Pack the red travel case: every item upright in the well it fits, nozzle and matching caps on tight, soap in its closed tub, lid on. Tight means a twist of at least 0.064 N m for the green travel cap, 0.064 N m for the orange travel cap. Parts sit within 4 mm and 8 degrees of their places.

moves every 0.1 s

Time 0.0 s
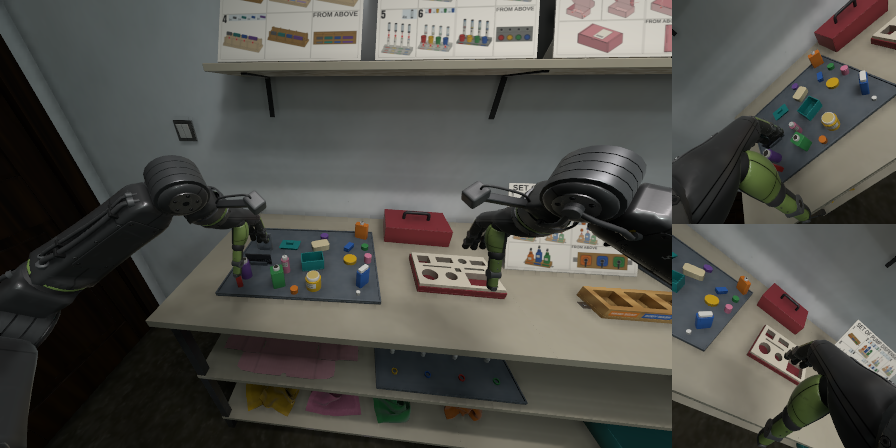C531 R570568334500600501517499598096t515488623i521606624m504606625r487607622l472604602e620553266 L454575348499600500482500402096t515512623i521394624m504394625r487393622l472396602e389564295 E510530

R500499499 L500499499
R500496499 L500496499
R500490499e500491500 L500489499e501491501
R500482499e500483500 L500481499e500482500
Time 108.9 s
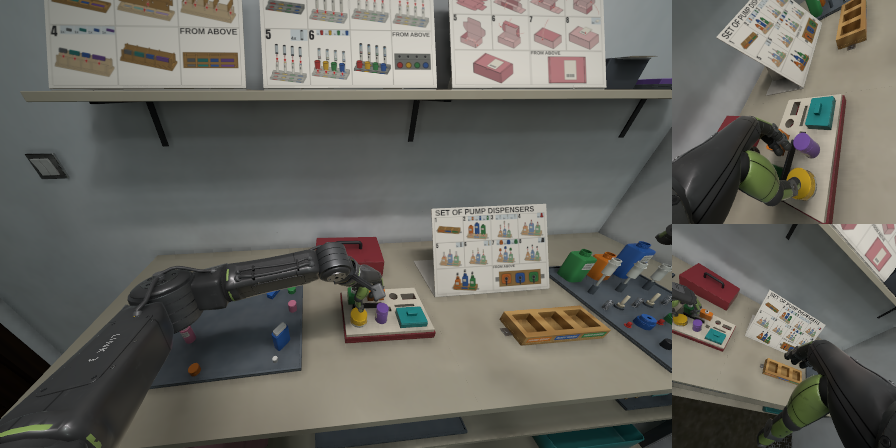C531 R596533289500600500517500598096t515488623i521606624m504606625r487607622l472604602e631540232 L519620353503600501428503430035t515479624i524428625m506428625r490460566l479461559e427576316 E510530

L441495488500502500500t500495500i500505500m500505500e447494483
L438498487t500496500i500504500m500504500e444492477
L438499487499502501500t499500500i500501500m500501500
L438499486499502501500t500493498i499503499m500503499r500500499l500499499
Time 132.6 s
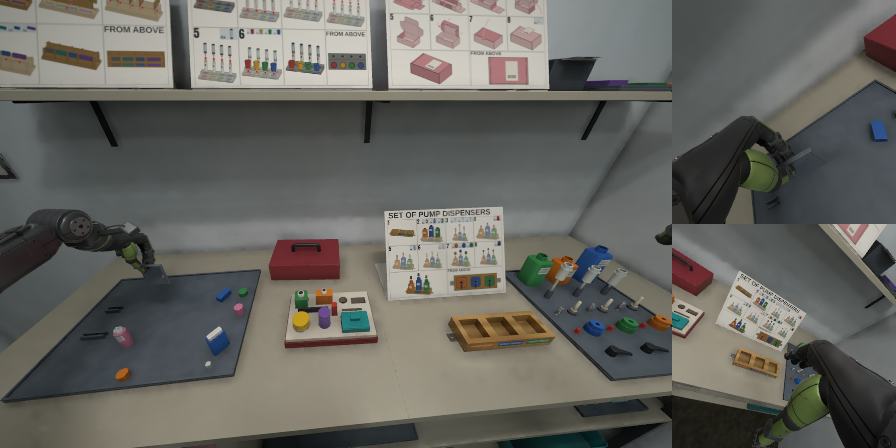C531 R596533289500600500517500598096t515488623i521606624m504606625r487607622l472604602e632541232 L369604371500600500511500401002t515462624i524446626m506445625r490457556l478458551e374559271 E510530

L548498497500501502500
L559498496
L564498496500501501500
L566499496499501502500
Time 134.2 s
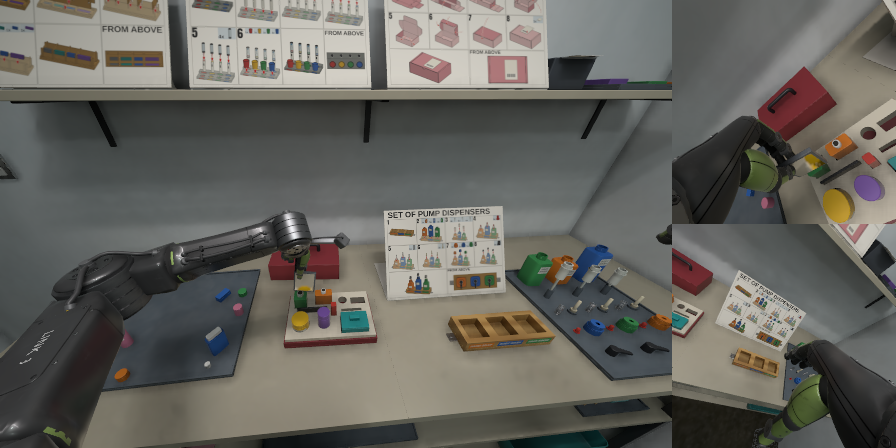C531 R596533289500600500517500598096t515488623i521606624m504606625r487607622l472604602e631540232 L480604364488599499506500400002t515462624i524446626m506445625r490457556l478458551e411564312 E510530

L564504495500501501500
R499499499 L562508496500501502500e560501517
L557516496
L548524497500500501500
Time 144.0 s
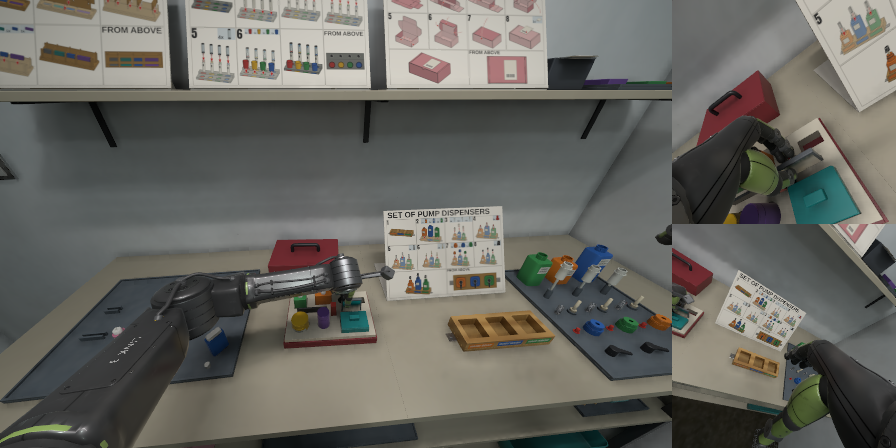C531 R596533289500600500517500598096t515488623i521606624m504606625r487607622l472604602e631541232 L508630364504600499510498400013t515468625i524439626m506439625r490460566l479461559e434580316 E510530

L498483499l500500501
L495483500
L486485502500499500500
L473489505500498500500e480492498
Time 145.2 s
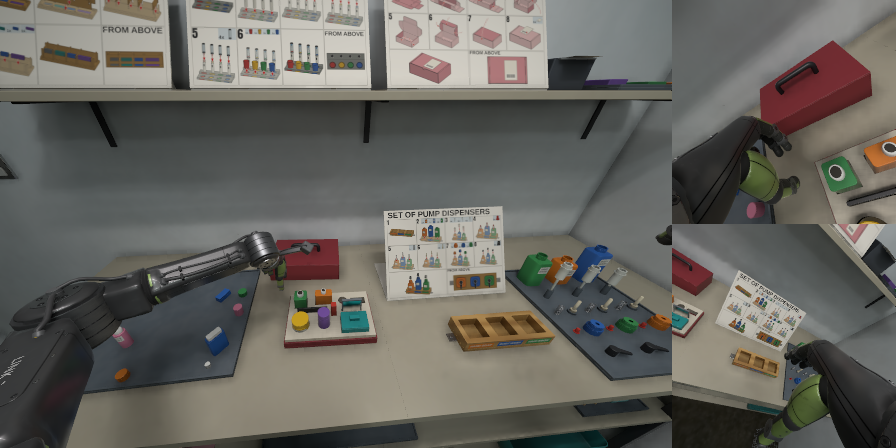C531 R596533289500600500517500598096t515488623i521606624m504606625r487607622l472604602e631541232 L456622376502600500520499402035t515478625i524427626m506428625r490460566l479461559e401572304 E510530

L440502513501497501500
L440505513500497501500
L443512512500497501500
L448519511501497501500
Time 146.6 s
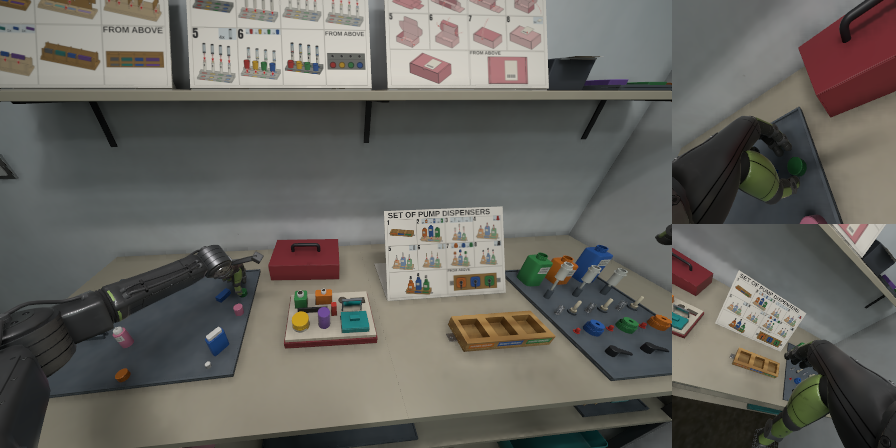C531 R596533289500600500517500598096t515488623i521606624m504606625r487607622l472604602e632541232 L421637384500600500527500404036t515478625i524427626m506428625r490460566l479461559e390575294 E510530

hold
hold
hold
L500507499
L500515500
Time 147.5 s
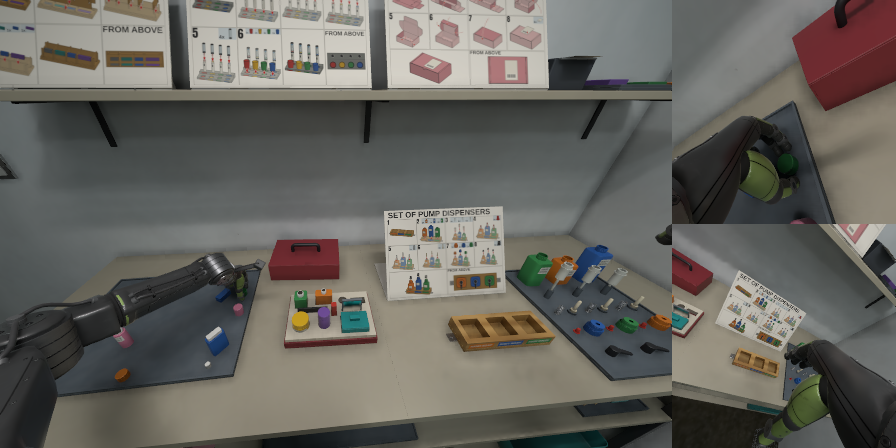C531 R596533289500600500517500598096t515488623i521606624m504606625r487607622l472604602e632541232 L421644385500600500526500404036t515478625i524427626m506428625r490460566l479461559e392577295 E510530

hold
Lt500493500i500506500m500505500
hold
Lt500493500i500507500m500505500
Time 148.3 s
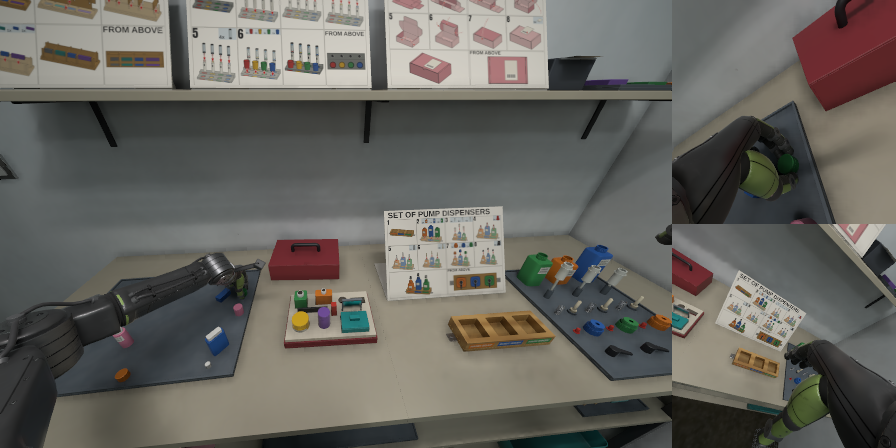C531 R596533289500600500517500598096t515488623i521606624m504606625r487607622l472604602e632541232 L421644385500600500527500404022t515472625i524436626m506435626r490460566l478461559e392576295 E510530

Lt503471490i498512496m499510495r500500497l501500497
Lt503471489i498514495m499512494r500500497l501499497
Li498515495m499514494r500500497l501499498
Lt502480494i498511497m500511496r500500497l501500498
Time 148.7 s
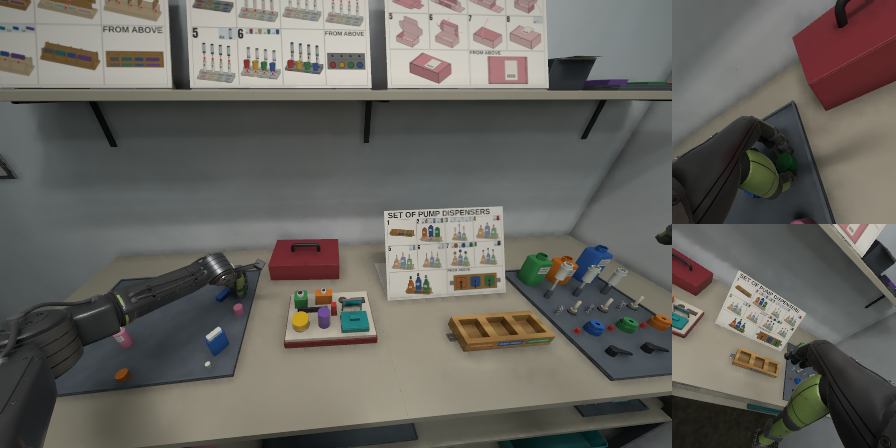C531 R596533289500600500517500598096t515488623i521606624m504606625r487607622l472604602e632541232 L421644385500600500527500404019t515469624i524436626m505434625r490460562l479460556e392576295 E510530

Lt502481494m500510496r500500497l500500498
Lr500500497l500500498
L500496499l500500498
L502485498r500499497l500499498
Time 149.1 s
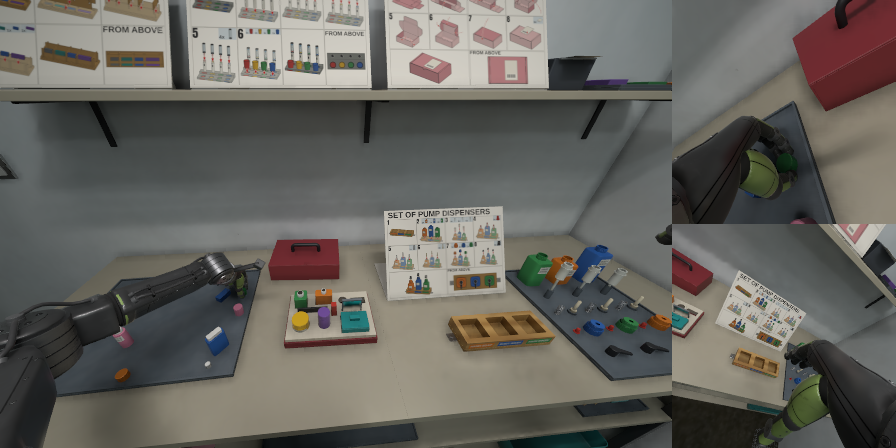C531 R596533289500600500517500598096t515488623i521606624m504606625r487607622l472604602e632541232 L421643385500600500527500404019t515470624i524436626m506434625r490460559l479460553e392576295 E510530

L507472497500498500500
L520464494500495500500
L534463490500491500500t502479493i498511496r499499499l500499499
L546470487500487500500t502476492i498513496m500512496
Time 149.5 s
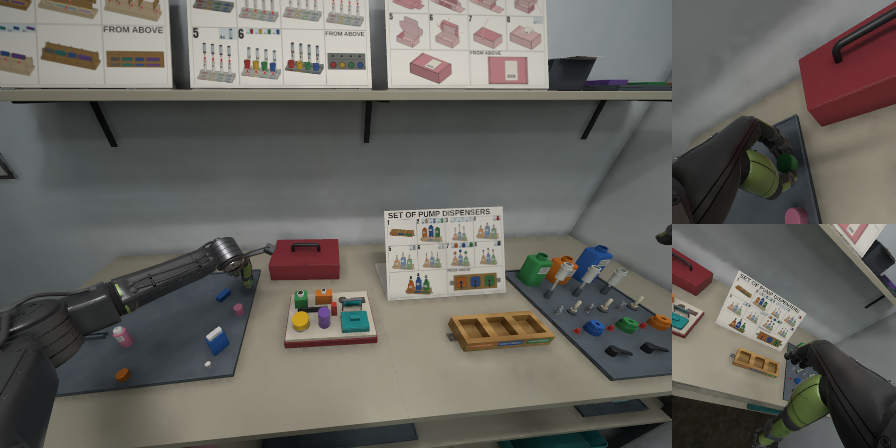C531 R596533289500600500517500598096t515488623i521606624m504606625r487607622l472604602e632541232 L432628382500600501536500407019t515470624i524436626m506435625r490459557l478458551e392573297 E510530

L554479485500485500500t502474490i498514495m500513495r500499499e526499523
L558488484500484500500t502472489r500498499e534500527
L558493483499483500500m500514494
L557495483499484500500
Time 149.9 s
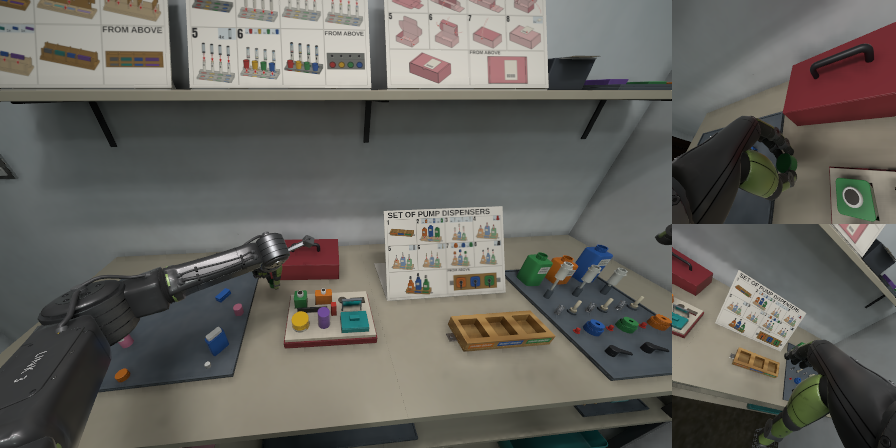C531 R596533289500600500517500598096t515488623i521606624m504606625r487607622l472604602e631541232 L456624375500600500558500418019t514470624i524437625m506434625r490457556l478458551e405573307 E510530

L553495484500485500500
L543496487500488500500
L531497490500491500500
L516498494500495500500e518500506
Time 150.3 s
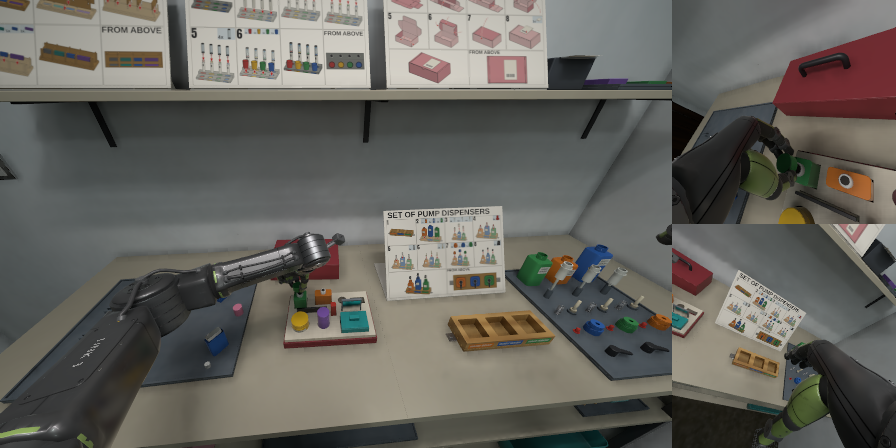C531 R596533289500600500517500598096t515488623i521606624m504606625r487607622l472604602e631541232 L473622370500600501570501429019t514470624i524437625m506434625r490457556l478458551e422576314 E510530

Le506496503
hold
hold
hold
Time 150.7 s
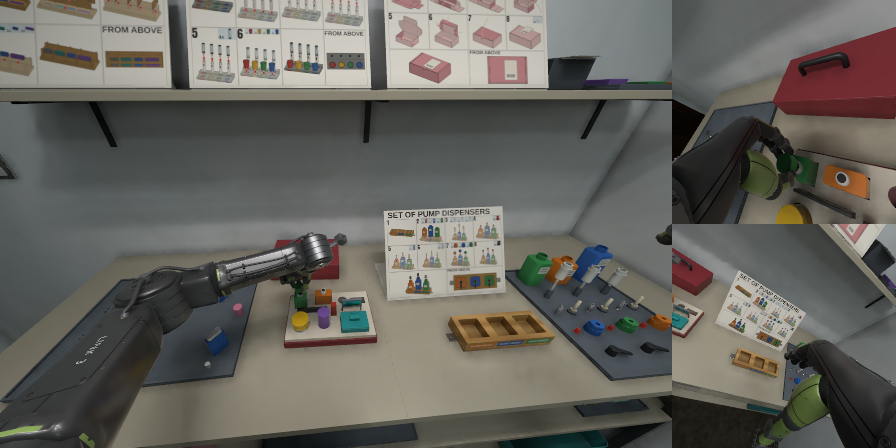C531 R596533289500600500517500598096t515488623i521606624m504606625r487607622l472604602e631541232 L473622370500600501571501429019t514470624i524437625m506434625r490457556l478458551e424575315 E510530

hold
L499500499t504473489
hold
hold
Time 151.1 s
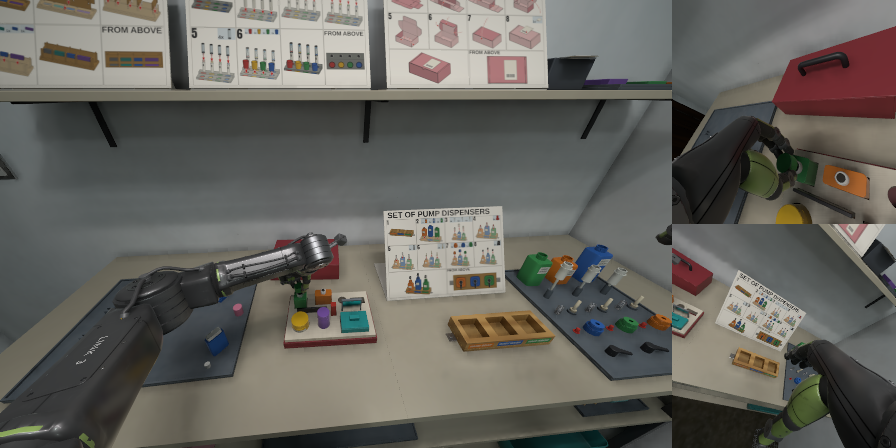C531 R596533289500600500517500598096t515488623i521606624m504606625r487607622l472604602e631541232 L473623370500600501571501429019t515469624i524437625m506434625r490457556l478458551e423575315 E510530

Lt503476492i497512496m500513495
Lt502481494i498510497m500510496
hold
L499502500
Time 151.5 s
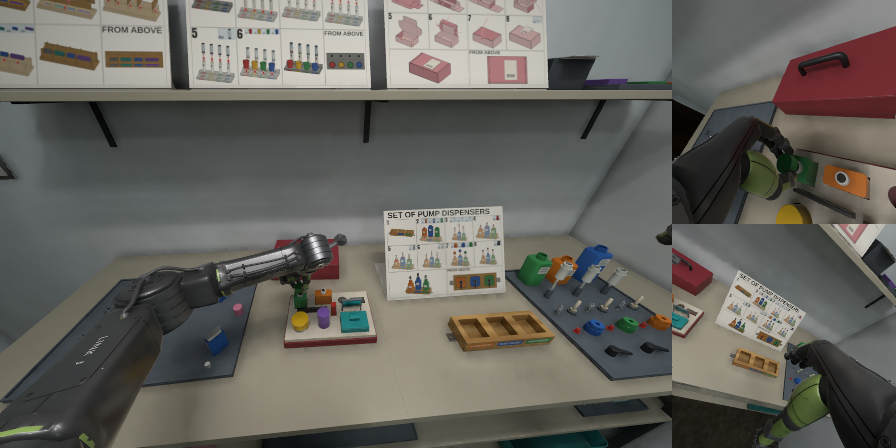C531 R596533289500600500517500598096t515488623i521606624m504606625r487607622l472604602e631541232 L473623370500600501571501429019t515470624i524437625m506435625r490457556l478458551e423575315 E510530

L498506500499499499500
L498507500
L499505499
L499503499
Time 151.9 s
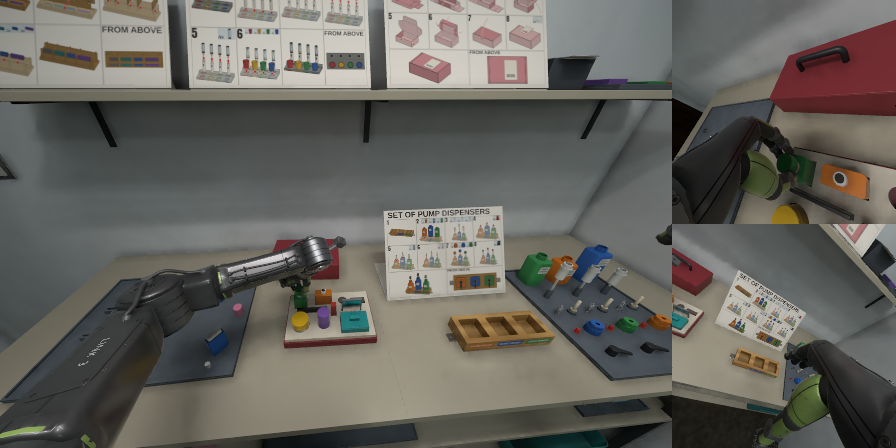C531 R596533289500600500517500598096t515488623i521606624m504606625r487607622l472604602e631541232 L473626370501600500571499430019t515470624i524437625m506435625r490457556l478458551e424577314 E510530

L499503499
L499503499
L499504499
L499504499
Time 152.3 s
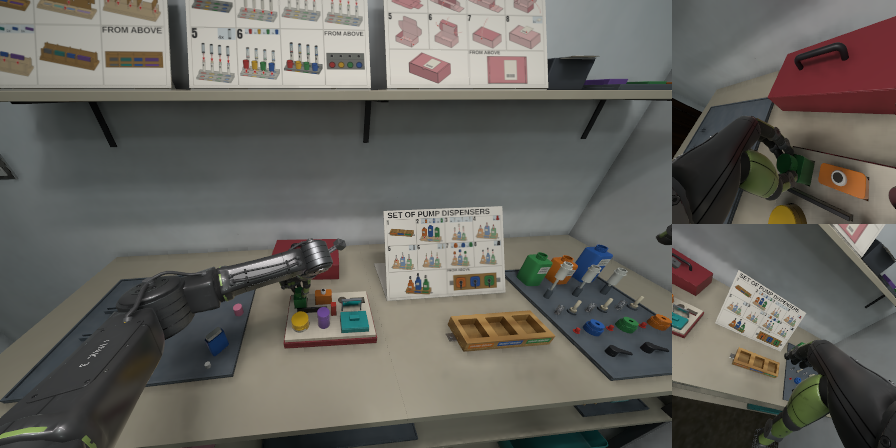C531 R596533289500600500517500598096t515488623i521606624m504606625r487607622l472604602e631541232 L473627370501600500571500430019t515470624i524437625m506435625r490457556l478458551e424578314 E510530

hold
Lt503477492i498511496m499511496
Lt504474491i497512496m499512496
Lt504472489i497513495m500513494
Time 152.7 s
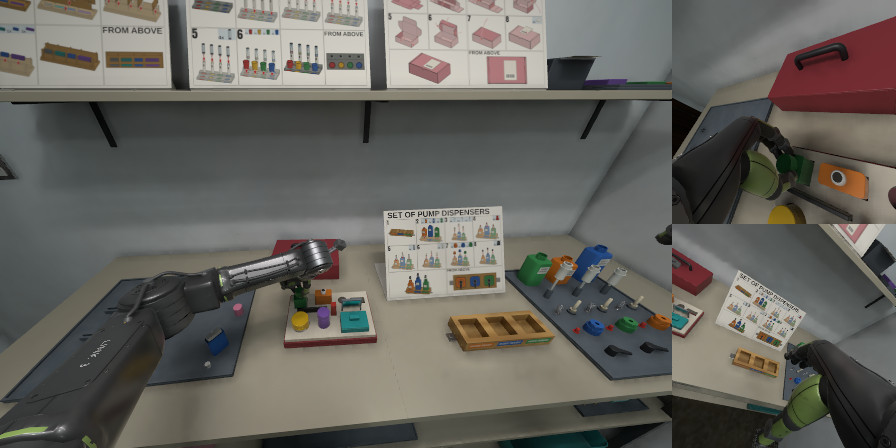C531 R596533289500600500517500598096t515488623i521606624m504606625r487607622l472604602e631541232 L473627370501600500571500430019t515470624i524437625m506435625r490457556l478458551e424578314 E510530

L499501499500506500500t504475491i498512496m500512495
L499499499500516500500t503477492i498511496m500511496
L499499499500527500500t502479493i498510497m500509497
L499499499500536500500t502480493i498509497
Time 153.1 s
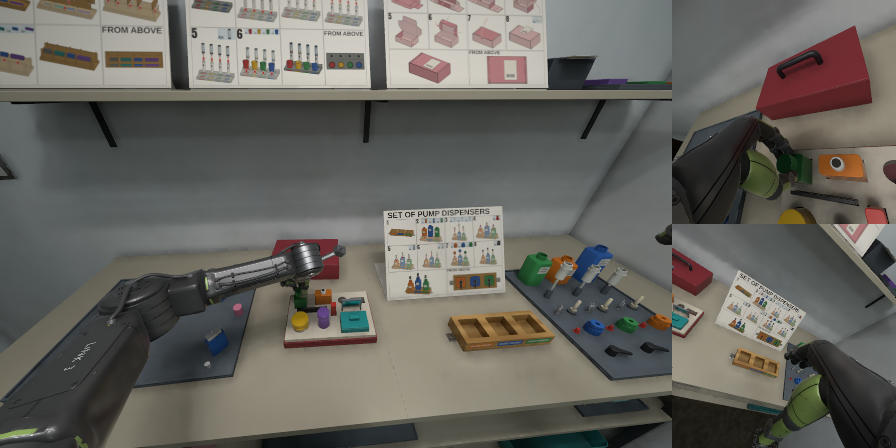C531 R596533289500600500517500598096t515488623i521606624m504606625r487607622l472604602e631541232 L473627370500600500547500412019t515470624i523437625m506435625r490457556l478458551e418577312 E510530

L498499499500541500500t501482495i499508498m500508498e466492486
L498499498500543499500t501481494i499509497m500508497
L498499498500543499500
L498499499501542499500t501482494
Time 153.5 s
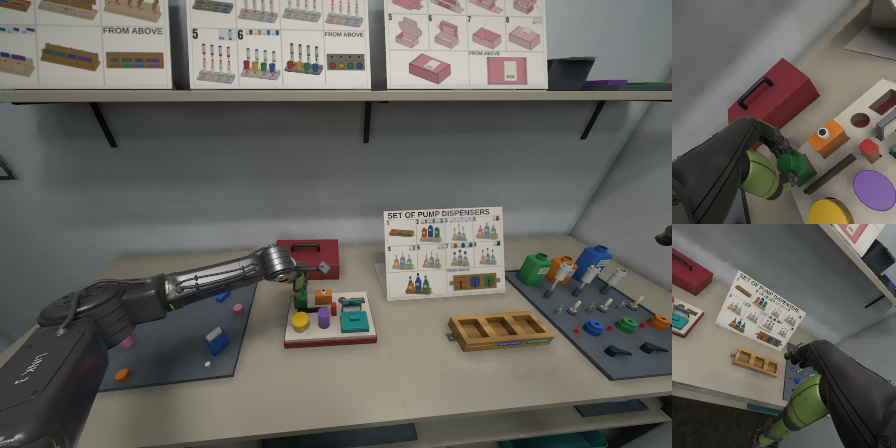C531 R596534289500600500517500598096t515488623i521606624m504606625r487607622l472604602e631541232 L473628370500600499485499401019t516470624i524437625m506435625r490457556l478458551e405574306 E510530

L498499499501538499500
L498499499501529499500e489493494
L498498500501518499500
L499498500500508500500
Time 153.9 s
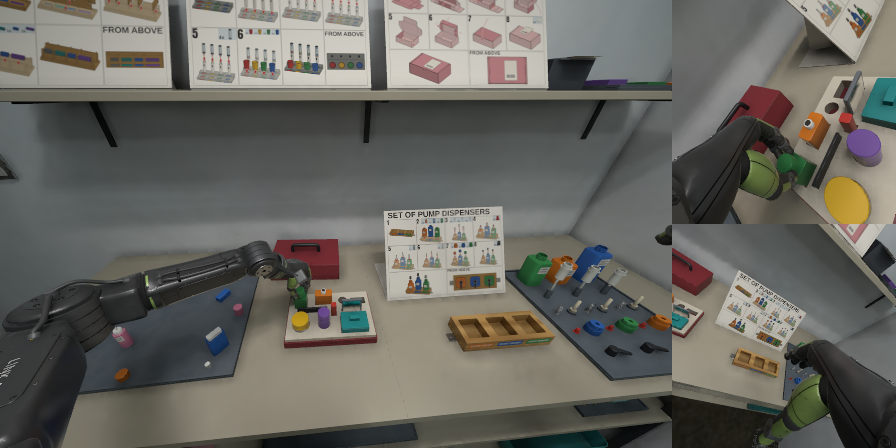C531 R596533289500600500517500598096t515488623i521606624m504606625r487607622l472604602e631541232 L473628370501600500450500413020t516471624i524437625m507435625r490457556l478458551e399572303 E510530

Lt500485496i498507498m500507497
Lt500488497i498506499m500506498
hold
L499499499500505499500i499506498
L499500497500516500500
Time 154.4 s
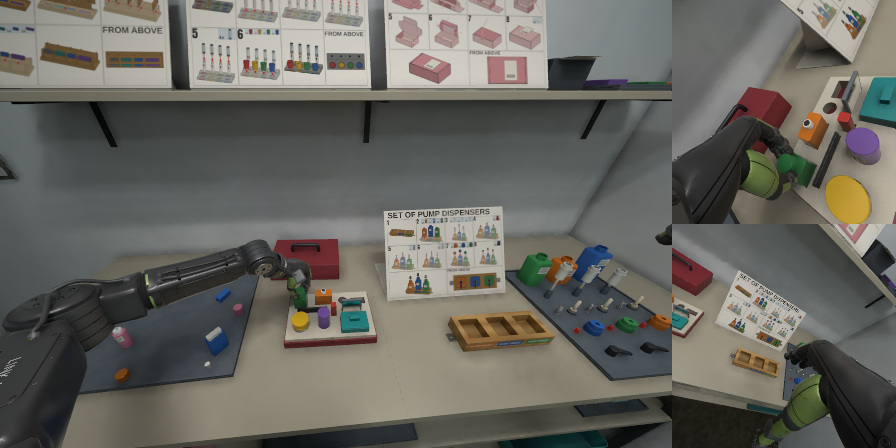C531 R596533289500600500517500598096t515488623i521606624m504606625r487607622l472604602e631541232 L473628370501600500447500415020t515471624i524436626m507435625r490457556l478458551e399572303 E510530

L498501497500526500500
L498501498500532500500t500486496
L498501498500535500500t500484495i499508498m499507497
L498501498500539500500t500483495m499508497
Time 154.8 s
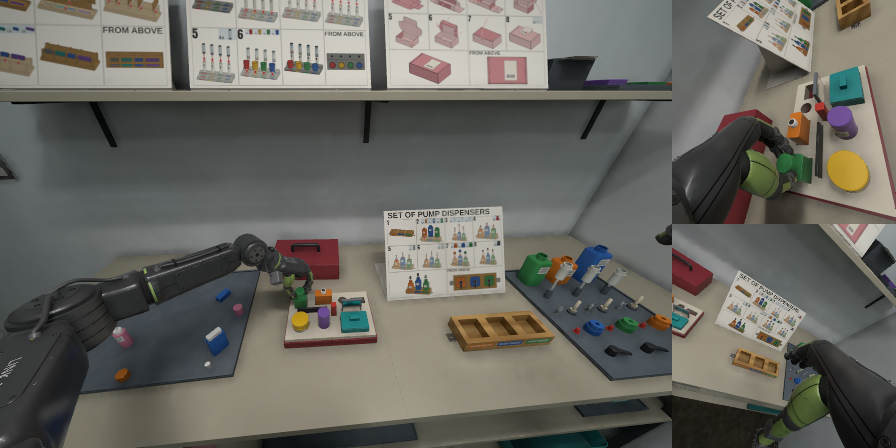C531 R596533289500600500517500598096t515488623i521606624m504606625r487607622l472604602e631541232 L473628369500600499415500447020t515470624i524436625m506434625r490457556l478458551e400572303 E510530

L498501498501541500500t501483495i498509498m500509497
L499501498501541500500
L499502498500540500500i498509497
L499502498500534500500
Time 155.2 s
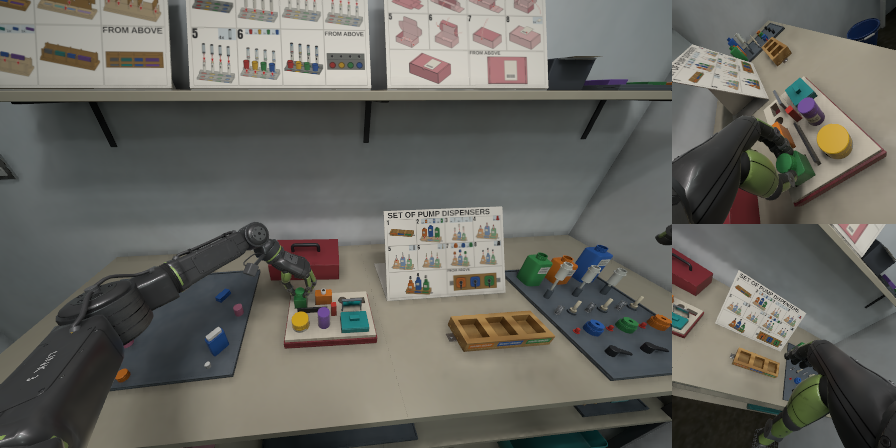C531 R596533289500600500517500598096t515488623i521606624m504606625r487607622l472604602e631541232 L473628369501600500400501505019t515470624i524437626m506434625r490457556l478458551e411575309 E510530

L499501497500524501500
L499501497500512501500
hold
hold
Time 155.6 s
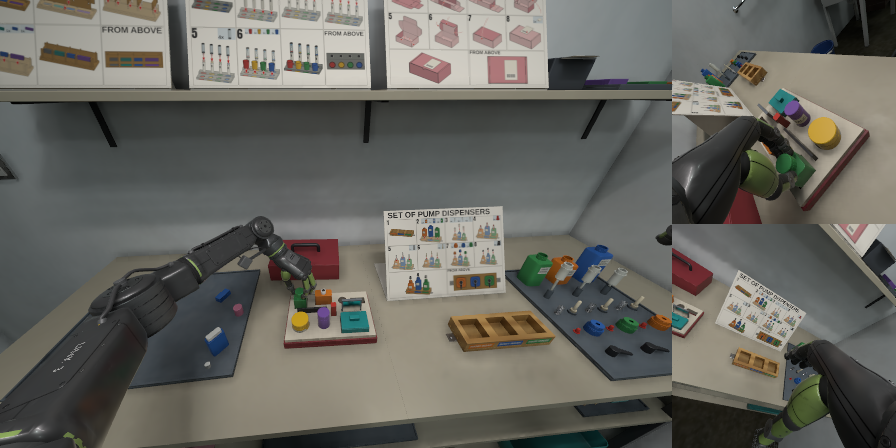C531 R596533289500600500517500598096t515488623i521606624m504606625r487607622l472604602e631541232 L473628369502600500404502527019t514471624i524437625m506435625r490457556l478458551e417575312 E510530

hold
Lt501488497i499505499m500506498
Lt500496499i500501499m500502499
Lt500501500i500499500m500499500
Lt500503500i500497500m500497500
Lt500505500i500494500m500495500
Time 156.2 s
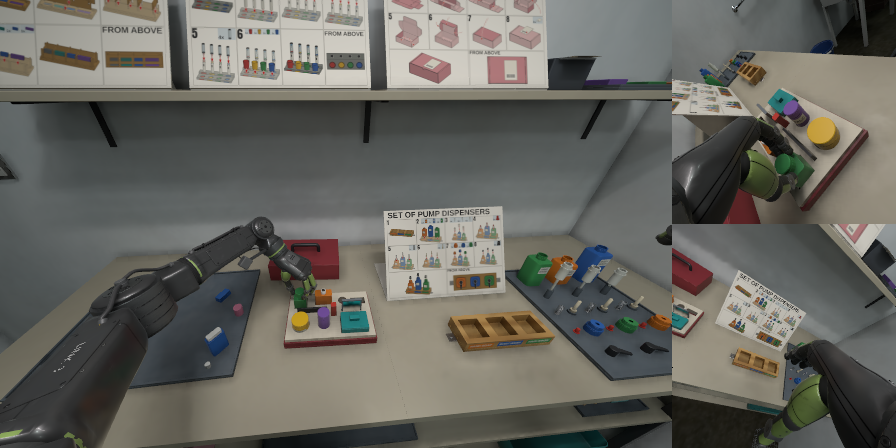C531 R596533289500600500517500598096t515488623i521606624m504606625r487607622l472604602e631541232 L473628369501600500404501527025t514473624i524435625m506432625r490457556l478458551e417575312 E510530

Lt501507500i500493500m500493500r500501502l500500503
Lt501504500m500497500r500502506l500502505
Lr500502504l501503504
L499498500500498500500r500502506l501502504
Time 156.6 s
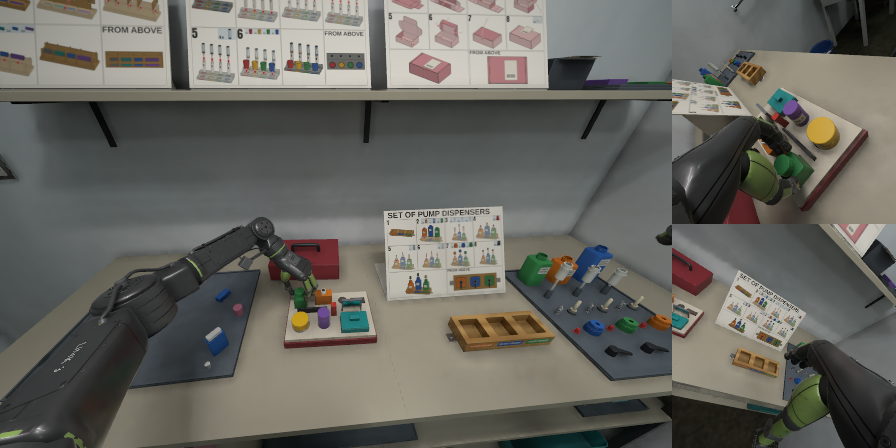C531 R596533289500600500517500598096t515488623i521606624m504606625r487607622l472604602e631541232 L473628369501600500404501527035t515478624i524429625m506428625r490459561l478461556e417575312 E510530

L499497501500487500500r500501505l500500503e488496496
L499496501500474500500
L498497500500463500500r500500502l500500502
L499498499500457500500
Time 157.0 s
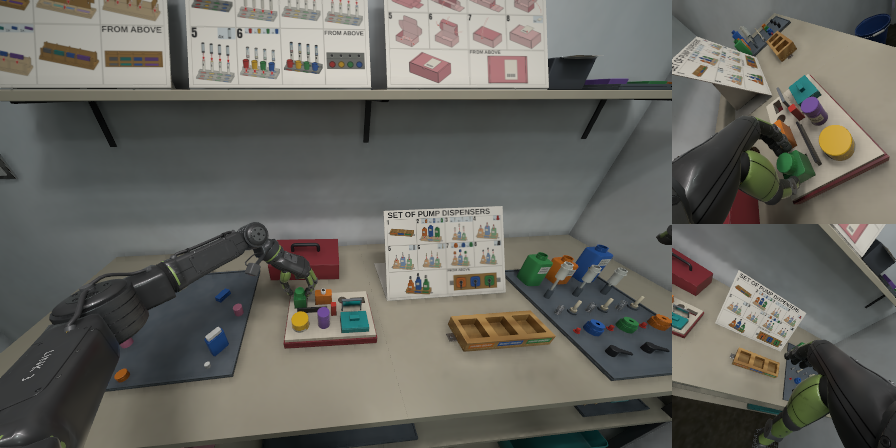C531 R596533289500600500517500598096t515488623i521606624m504606625r487607622l472604602e631541232 L473628369500600499401500484035t515478624i524429625m506428625r490460565l478461559e408574308 E510530

L500498499500458500500
L501498499500462499500
L501499499500463499500
L501499499500464499500
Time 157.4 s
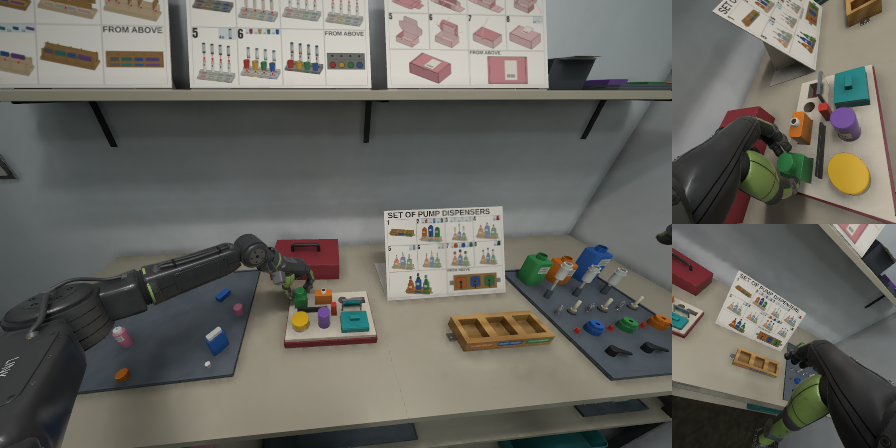C531 R596533289500600500517500598096t515488623i521606624m504606625r487607622l472604602e631541232 L473627369500600500427500432035t515478624i524429625m506428625r490460566l478461559e399571303 E510530

L501499499500464500500
L501499499500461500500
L501499500500458500500
L500499501499455500500
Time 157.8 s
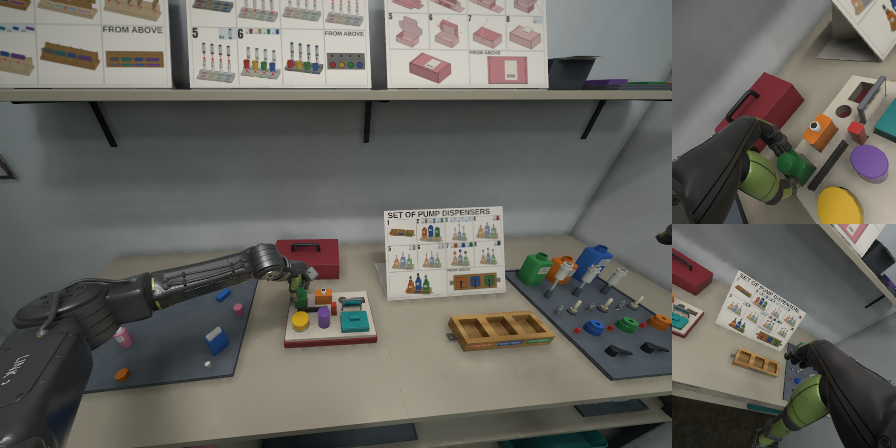C531 R596533289500600500517500598096t515488623i521606624m504606625r487607622l472604602e631541232 L473627369501600500478500403035t515478624i524429625m506428625r490460566l478461559e401572304 E510530

L500499501499452500500
L500499501500450500500
L499499500500450501500e540506519
L499499500499455501500
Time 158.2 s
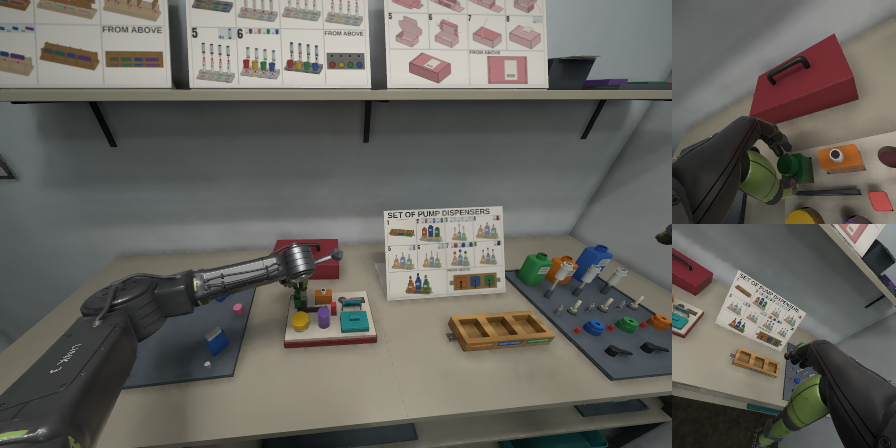C531 R596533289500600500517500598096t515488623i521606624m504606625r487607622l472604602e631541232 L473627370501600501548500412035t515478624i524429625m506428625r490460566l478461559e414576311 E510530

L499499500499465501500
L499500499499477500500t500495500i500504500m500505500
L499500498499489500500
Lt500495500i500504500m500505500
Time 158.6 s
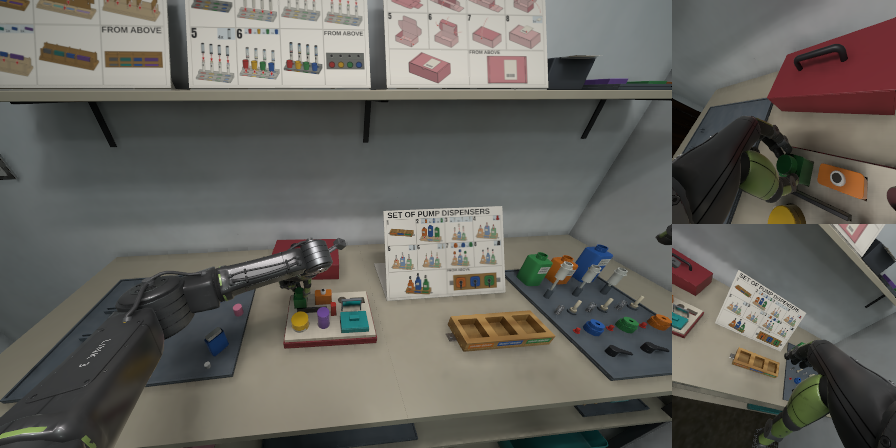C531 R596533289500600500517500598096t515488623i521606624m504606625r487607622l472604602e631541232 L473627370501600500571499430028t515475624i524432625m506432625r490460566l478461559e423578314 E510530

L498499499t500495500i500504500m500505500
Li500504500m500505500
L499499499t500501500i500504500m500499500
Li500504500m500499499
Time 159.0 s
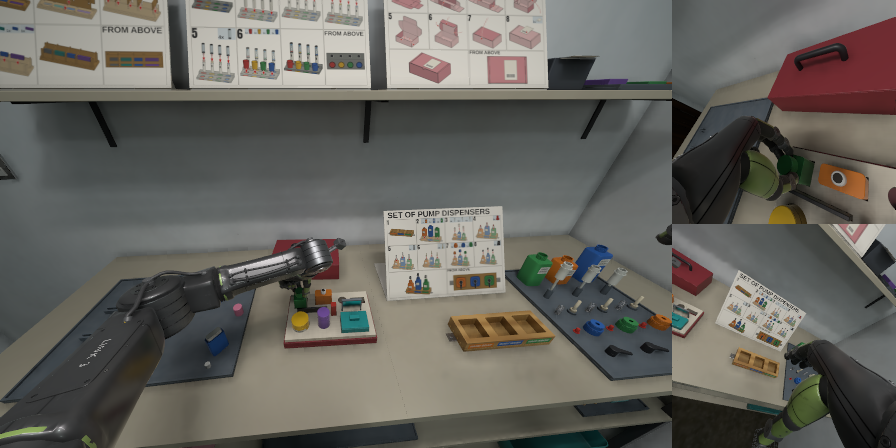C531 R596533289500600500517500598096t515488623i521606624m504606625r487607622l472604602e631541232 L473627370501600500571499430024t515474625i524436625m507433626r490460566l478461559e424577314 E510530

Li500505500
Lt500494499i500501500m500503500
Lt501489498i499502499m500505499r500500498l501500498
Lt501490498r500500497
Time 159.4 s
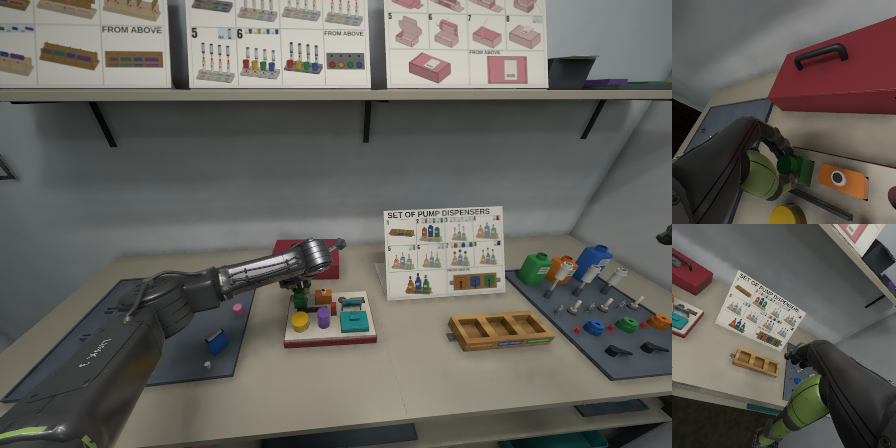C531 R596533289500600500517500598096t515488623i521606624m504606625r487607622l472604602e631541232 L473627370501600500571499430021t515472624i524437625m507434625r490460565l479461558e424577314 E510530

Lt501490498i499504498m499506498r500500497l501499497
L499500499500506500500t501489497i499506498r500500497
L499500499500517500500m500507497r500500497l501500498
L498500498500529500500t500489497r500500497l500500498e474494492
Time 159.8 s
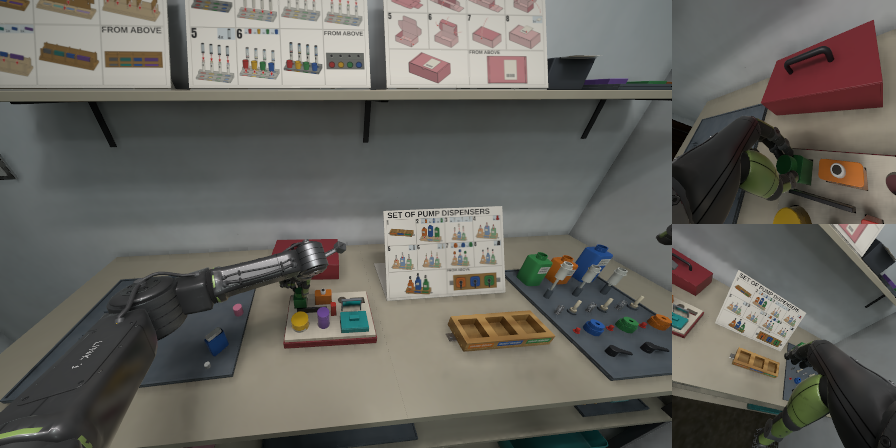C531 R596533289500600500517500598096t515488623i521606624m504606625r487607622l472604602e631541232 L473627370500600499562499422020t516471624i524438625m506435625r490460561l479460556e421577313 E510530

L498500498501540500500m500506498r500500497l500500498
L498500497501547499500t500487496m499507498l500500498
L498500497500549499500t500485496i499506498r500499498l500499498e465491483
L498500498500549500500t500484495i499507498m500509497r500499498l500499498
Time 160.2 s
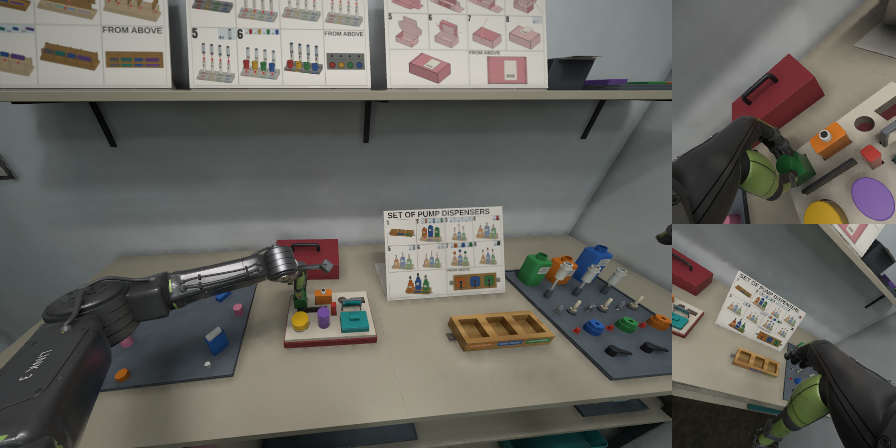C531 R596533289500600500517500598096t515488623i521606624m504606625r487607622l472604602e631541232 L474628370500600499492499400019t516471624i524438625m506435625r490460558l479459553e406574307 E510530

L498500498501547500500i499508498
L498500498501545499500t499485496r499499499l500499499e484489491
L498500499500540499500l500499499
L497500500500536499500
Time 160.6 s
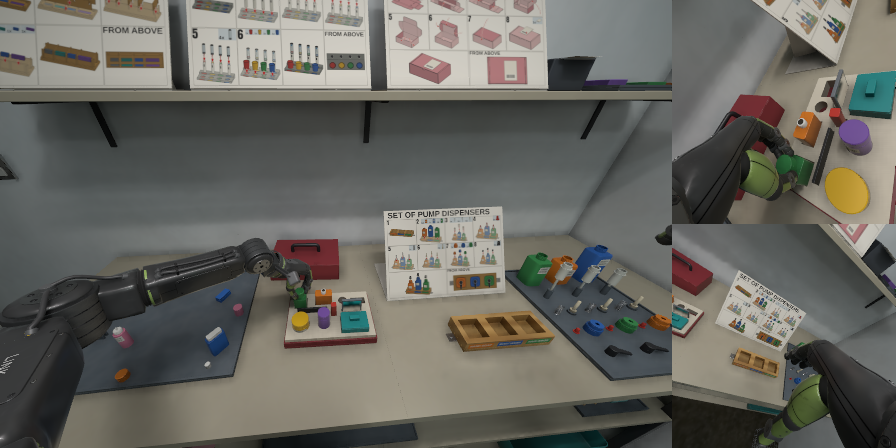C531 R596533289500600500517500598096t515488623i521606624m504606625r487607622l472604602e631541232 L473628369500600499433499425019t515471624i524439625m506435625r490459557l478458551e399570303 E510530

L497500500501535499500i499506498r500498499
L497500500501535499500
L498500500500536500500
L498501500500540500500
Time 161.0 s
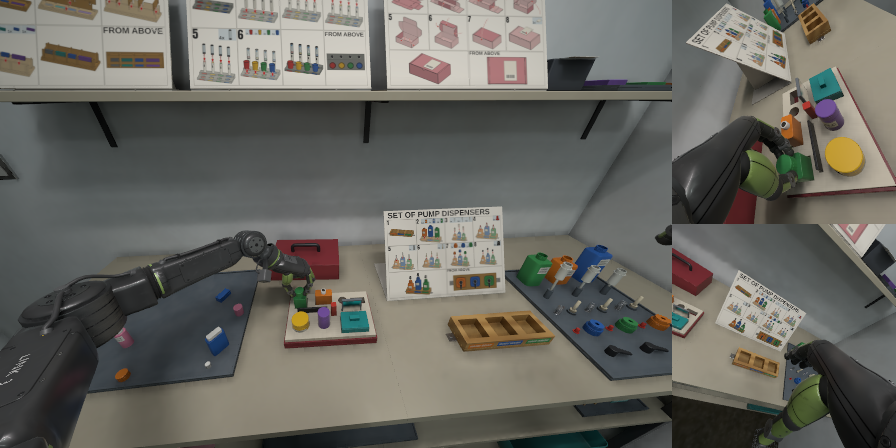C531 R596533289500600500517500598096t515488623i521606624m504606625r487607622l472604602e631541232 L473628369500600500404500471019t515471624i524439625m506435625r490457556l478458551e402572305 E510530

L498501499500544500500
L498500499499540500500
L499500499499531500500
L499500499500518500500
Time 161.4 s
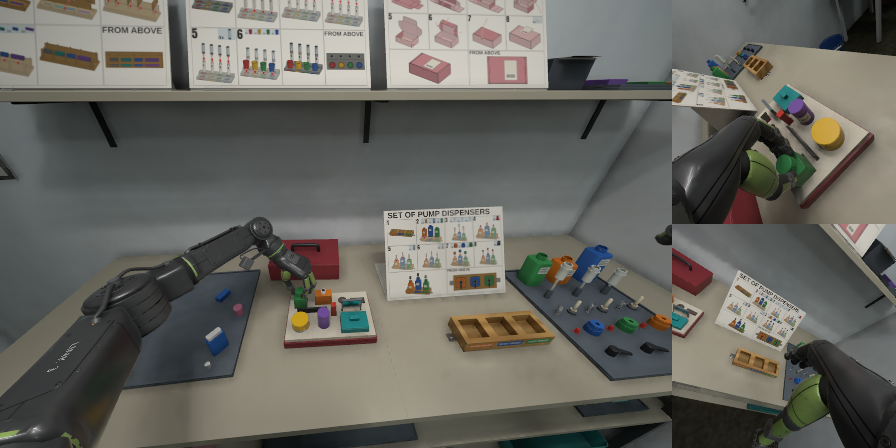C531 R596534289500600500517500598096t515488623i521606624m504606625r487607622l472604602e631541232 L473628369501600500403501523019t515471624i524439625m506435625r490457556l478458551e415574312 E510530

L499500499500507500500
hold
hold
Lt499488497i499504499m500508497
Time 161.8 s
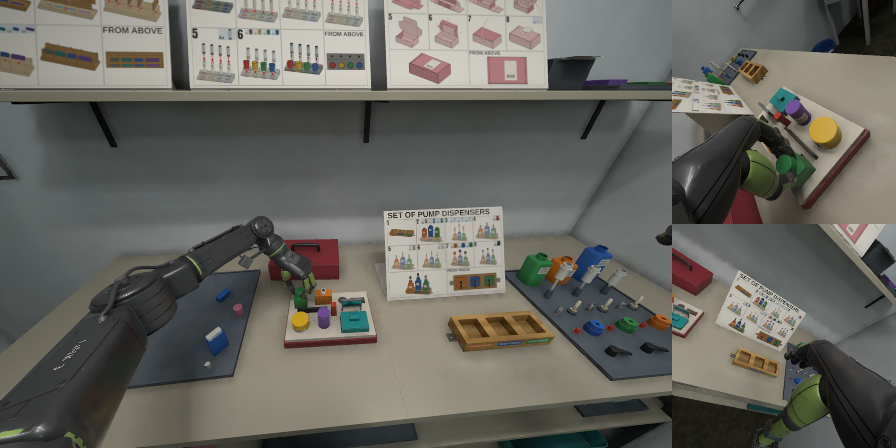C531 R596533289500600500517500598096t515488623i521606624m504606625r487607622l472604602e631541232 L473628369501600500403501526019t515471624i524439625m507435625r490457556l478458551e417574313 E510530

Lt500495499i499502500m500503499
Lt500501500i500499500m500499500
Lt500502500i500498500m500498500
Lt500504500i500496500m500496500
Lt500507500i500491500m500493500r500501502l500501501
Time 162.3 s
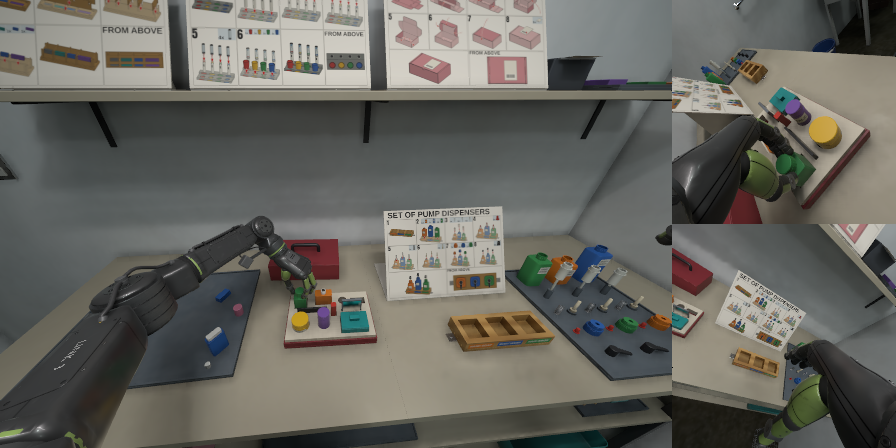C531 R596533289500600500517500598096t515488623i521606624m504606625r487607622l472604602e631541232 L472628369501600500403501526025t515473624i524436625m507432625r490457556l478458551e417574313 E510530

Lt500505500i500491500m500495500r500500504l501502505
Li500495500m500499500r500501503l500501503
Lr500502506l501501506
L499498498500491500500
